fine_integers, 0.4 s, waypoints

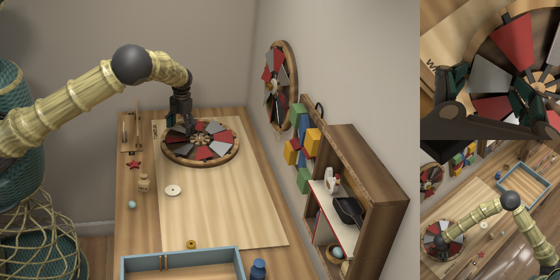R 737 6 50, -1 0 -100, 56 -83 -1, 91. Camera 303 -1478 1065, 29 77 -57, 94 -33 4
73723,617,4963,-30016,-9129,151,9072

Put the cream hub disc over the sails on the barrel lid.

73603,121,6588,-29927,-9601,-381,9072
